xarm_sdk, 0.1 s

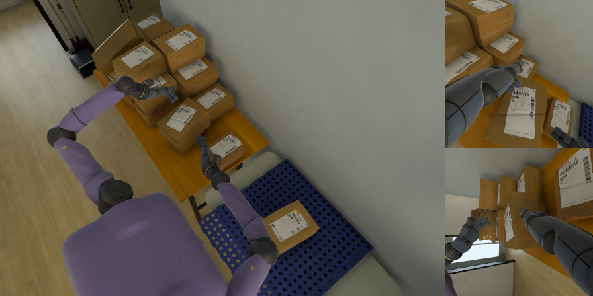R 434 336 225, -47 85 25, 62 52 -59, 26, tips 52 88 63, 26 129 85, 7 130 85. L 471 511 284, 34 -67 -66, -61 -69 39, 0, tips 59 -81 68, 26 -78 102, 7 -78 102. Camera 232 -241 1198, 27 43 -86, 81 -58 -4
right.set_servo_cartesian([434.0, 336.1, 225.3, -67.1, -50.1, 11.0])
right.set_gripper_position(265)
right.move_thumb(51.5, 88.1, 63.3)
right.move_index(26.3, 129.5, 85.1)
right.move_middle(7.2, 129.5, 85.1)
left.set_servo_cartesian([471.4, 510.7, 283.6, 149.6, -39.7, -20.8])
left.set_gripper_position(0)
left.move_thumb(58.6, -81.1, 68.2)
left.move_index(26.3, -78.3, 101.7)
left.move_middle(7.2, -78.3, 101.7)

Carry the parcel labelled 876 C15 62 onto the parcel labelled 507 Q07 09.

right.set_gripper_position(262)
right.move_thumb(51.2, 88.3, 63.5)
right.move_index(26.3, 129.6, 84.7)
right.move_middle(7.2, 129.6, 84.7)
left.set_servo_cartesian([460.9, 509.0, 289.8, 139.6, -39.7, -10.9])
left.move_thumb(58.5, -81.0, 68.3)
left.move_index(26.3, -78.1, 101.7)
left.move_middle(7.2, -78.1, 101.7)
